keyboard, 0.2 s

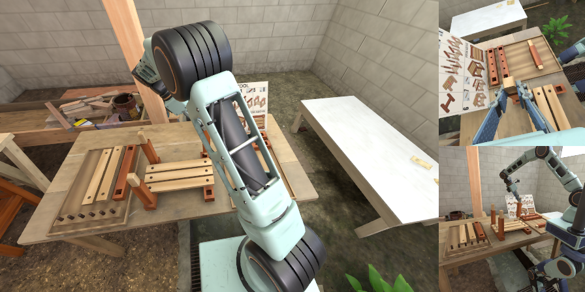R -68 467 537, 57 82 8, 15 -1 -99, 23. Base. Camera 1457, 0 75 66, 100 0 0

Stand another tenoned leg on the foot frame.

> a16 f11 w2 l2 x23
